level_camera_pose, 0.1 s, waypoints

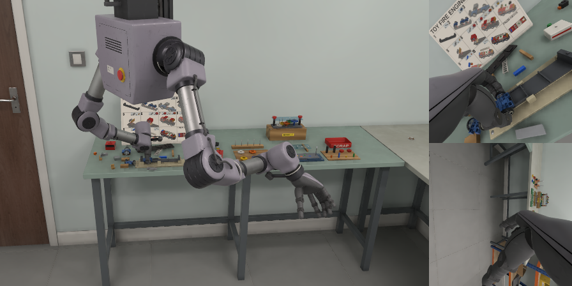R 336 742 1170, 18 76 -62, 75 30 59, 96, tips 15 -12 123, 26 105 124, 5 106 125, -16 106 122, -40 102 103. L -318 902 1912, -1 100 1, 12 1 -99, 43, tips 15 -16 124, 23 -74 125, 5 -74 125, -12 -42 56, -28 -39 51. Base. Camera 934, 1 39 92, 100 -2 0
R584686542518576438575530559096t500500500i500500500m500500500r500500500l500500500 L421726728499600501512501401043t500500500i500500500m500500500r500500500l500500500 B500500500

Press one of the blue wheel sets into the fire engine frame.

R584685543 L421727728499600500512501401027t504461487i499519496m500518493r500499501
